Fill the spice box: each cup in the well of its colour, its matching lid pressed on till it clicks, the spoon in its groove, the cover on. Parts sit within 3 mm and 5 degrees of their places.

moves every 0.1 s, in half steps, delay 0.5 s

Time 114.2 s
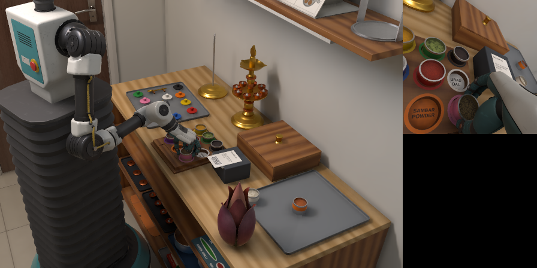C534 R492773619500600500600500497043t516516625i524574626m506574625r490543556l478542551e407725566

R500498503t500498500i500502500m500502500
R500494503t500496500i500505500m500504500
R500478503t500491500i500512500m500511500r500499502l500499501
R500458503t500491500i499511500m500511500r500498506l501497503
R507434502499502498500t499496500i499507500m500508500r500499504l501498505
R520418501497506500500m500502500r500499503
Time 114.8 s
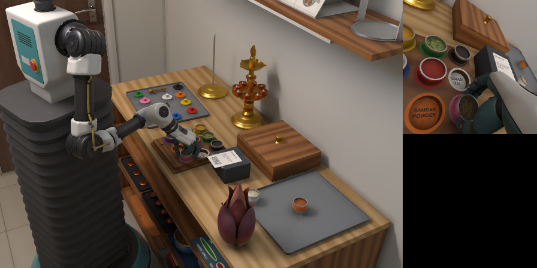C534 R492773619500600500600500497046t516514625i524574626m506575625r490543556l478542551e407725566

R547410499498514501500r500499505l500500502
R571416497500522500500l500500502
R596436491500530500500r500500504
R606458485498536501500t500501500r500500502l500500502
R608478475498540501500l500500502
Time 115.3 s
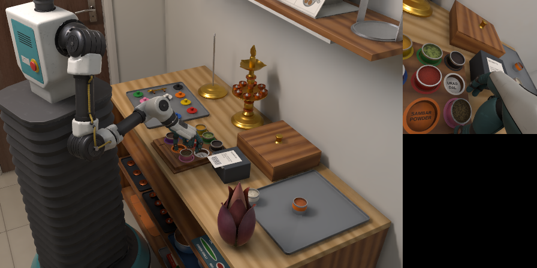C534 R493762619501600500600499496065t515506625i524586626m506586625r490541560l479539555e411725565

R603488466499542498500
R597496456499542498500l501500502
R589496447499542498500
R580496439500540500500
R571496433500540500500
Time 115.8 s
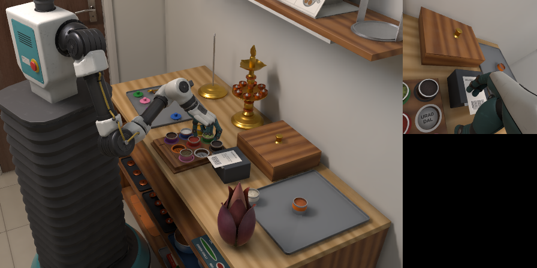C534 R516748616499600500595501470064t515507625i523586626m506586625r490540565l478539558e439721566

R562496422499542498500
R554498416499542498500
R546498407499542498500
R540502399499540498500
R530514392499540498500
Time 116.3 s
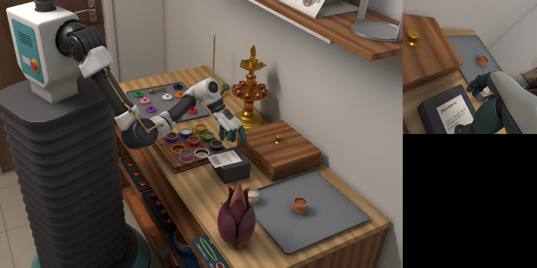C534 R538748603499600500579501439063t515508625i523586626m506586625r490540566l479539560e456712567

R520530392499538498500
R511548403500532500500
R506558418500526500500
R501554449500516500500
R497544476499508498500
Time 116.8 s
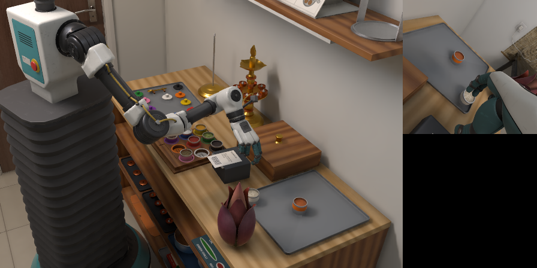C534 R550750579500600500553500415063t515508625i523586626m506586625r490540566l479539560e465703562

R498524494
hold
hold
hold
hold
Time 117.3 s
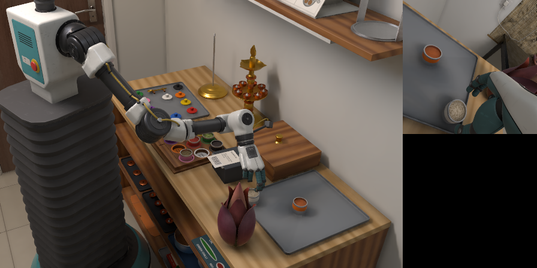C534 R552763562499600500535501406063t515508625i523586626m506586625r490540566l479539560e465703562

hold
R497494500
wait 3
R497510500
R497524500
R497536500
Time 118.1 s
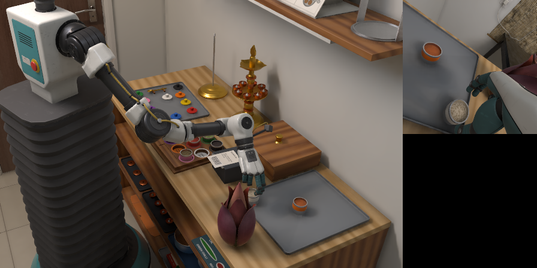C534 R552764561500600500535500406063t515508625i523586626m506586625r490540566l479539560e465703563

R498538501
R497534503
R496526501
R497512500
R497502500
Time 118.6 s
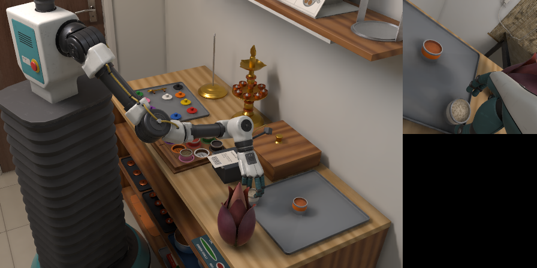C534 R552768561500600500535500406063t515508625i523586626m506586625r490540566l479539560e465705566

hold
hold
Rt500503500i500496500m500495500
hold
Rm500495500
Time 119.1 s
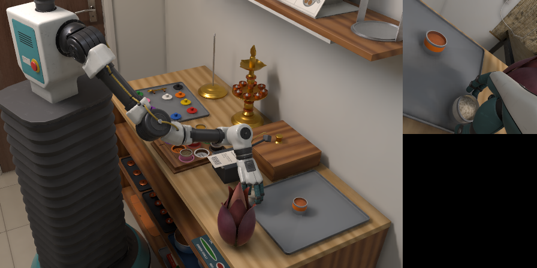C534 R552774561500600500535500406063t515508625i523586626m506586625r490540566l479539560e465707570

Rt500503500i500496500m500495500
Rt500503500i500496500m500495500
Ri500495500m500495500
Rt500504500i500495500m500495500
Rt499504500i500494500m500495500
Rt499504500i500494500m500499500
Rt500499500i500494500
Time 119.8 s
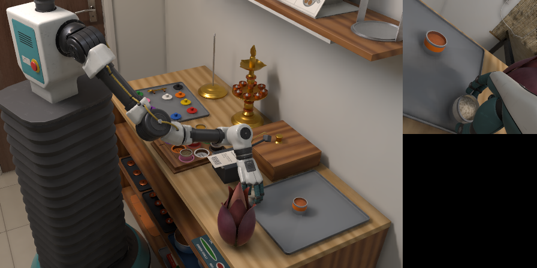C534 R552774561500600500535500406054t515511625i523581626m506579626r490540566l479539560e465707570

Rt500505499i500497499m500496499
Rt501514498i499494499m500492498r500501498l500500498
Rt502523496i499491498m500489497r500500497
Rt502524496i499490498l501500497
R498486501t502524495i499488497m499488496r500500497
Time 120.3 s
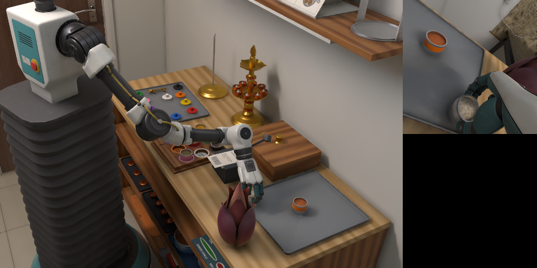C534 R552774561500600500535500406046t515513625i524574626m506575626r490540566l479539560e465707570

R498468501r500500497l501500497
R500448500
R498434501r500500497l500500498
R495422512500498500500l500500498
R492410531500494500500r499500497l500500498
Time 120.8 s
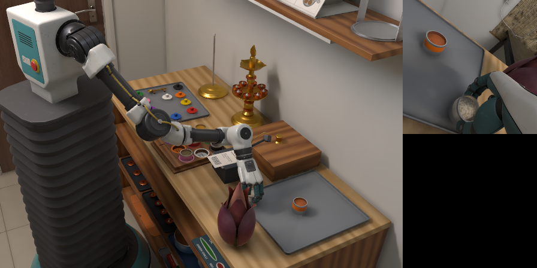C534 R552774561500600500535500406044t515515624i524573626m507573625r491540563l479539557e465707570

R485412556500488500500
R477426581500482500500r499501498l500501498
R470450597501476502500
R463474606501474502500
R457488609500472500500
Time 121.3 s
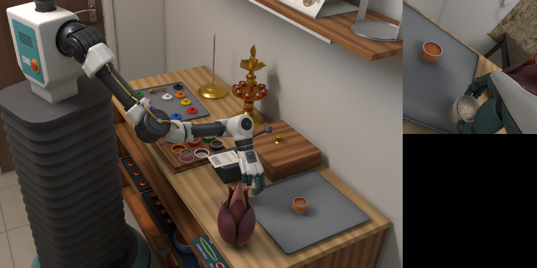C534 R552761562500600500536500407043t515515624i524573625m506573625r491540559l479539554e465701560

R450496607500472500500r500502499l500501499
R442496604500472500500
R435498599500474500500
R431498594500474500500
R424498592501472502500
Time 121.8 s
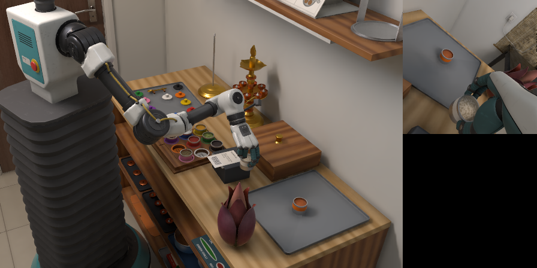C534 R545748583500600500552500415043t515515624i524573625m506573625r490541557l479540552e462706563

R420502588501472502500
R416512580500474500500
R417526572500474500500
R420540561500478500500
R439546545500484500500
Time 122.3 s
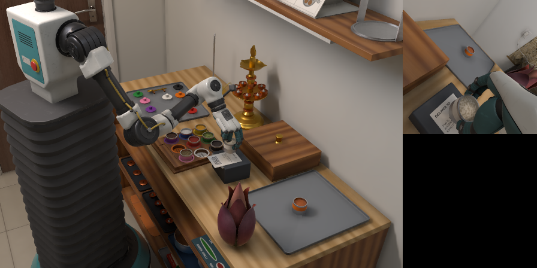C534 R530748608500600500570499429043t515515624i524573625m506573625r490542556l478541551e449719577

R461544526500490500500
R484532512
hold
R498500501501500502500
R498496501
